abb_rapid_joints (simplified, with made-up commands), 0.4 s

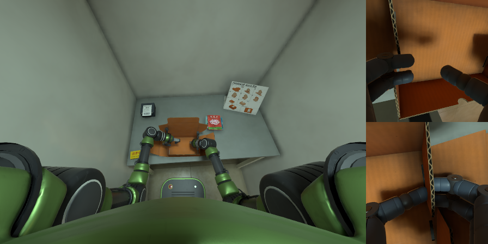R joints -12 -12 90 34 -54 80, 450 -118 804, 40 -13 -91, -4 -99 12, 0, tips 0 -6 128, 12 9 129, -12 8 130. L joints -2 -6 89 58 -83 85, 422 74 850, 3 -30 -95, 1 -95 30, 31, tips 0 25 129, 12 -23 131, -12 -23 131. Torso joints 755. Base. Head 0 60. Camera 97 0 1744, 50 0 -87, 0 -100 0
T_ROB_R: MoveAbsJ [-12.4,-12.2,90.3,34.3,-53.7,79.6], v10, fine, tool0;
T_ROB_R: g_MoveTo 0.0;
T_ROB_R: Set_thumb [0.0,-5.5,128.2];
T_ROB_R: Set_index [11.5,9.0,129.4];
T_ROB_R: Set_middle [-11.5,8.2,129.7];
T_ROB_L: MoveAbsJ [-2.1,-5.7,88.8,57.9,-83.2,84.7], v10, fine, tool0;
T_ROB_L: g_MoveTo 31.3;
T_ROB_L: Set_thumb [0.0,25.1,129.4];
T_ROB_L: Set_index [11.5,-23.2,130.6];
T_ROB_L: Set_middle [-11.5,-23.5,130.8];
Set_torso [755.1];
Set_base [0.0,0.0,0.0];
Set_head [-0.1,60.0];

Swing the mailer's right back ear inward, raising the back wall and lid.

T_ROB_R: MoveAbsJ [-12.5,-13.1,96.3,32.2,-58.8,83.5], v60, fine, tool0;
T_ROB_R: g_MoveTo 4.3;
T_ROB_R: Set_thumb [0.0,-10.3,128.2];
T_ROB_R: Set_index [11.5,13.2,129.6];
T_ROB_R: Set_middle [-11.5,12.6,130.3];
T_ROB_L: MoveAbsJ [-1.8,-6.0,88.2,58.7,-82.9,83.9], v10, fine, tool0;
T_ROB_L: g_MoveTo 34.6;
T_ROB_L: Set_thumb [0.0,24.5,129.6];
T_ROB_L: Set_index [11.5,-25.9,131.9];
T_ROB_L: Set_middle [-11.5,-26.8,133.1];
